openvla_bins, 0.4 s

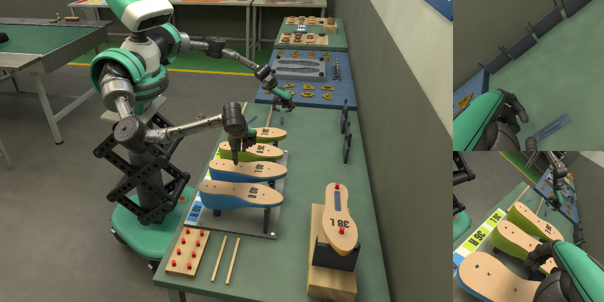R 40 11 1097, 5 82 56, 27 -55 79, 58, tips 15 10 124, 24 83 125, 6 83 125, -10 40 66, -21 39 60. L 270 -186 1628, 2 82 57, -99 -7 13, 12, tips 17 -28 106, 18 -66 108, 6 -43 74, -10 -40 66, -21 -39 59. Base. Camera 802, -3 -83 -56

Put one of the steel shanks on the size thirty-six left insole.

128 128 128 128 128 128 154 128 128 128 128 128 128 128 128 128 128 128 128 128 128 128 127 157 132 128 128 128 31 128 128 128 128 128 128 128 128 128 128 128 128 128 128 128 128 128 128
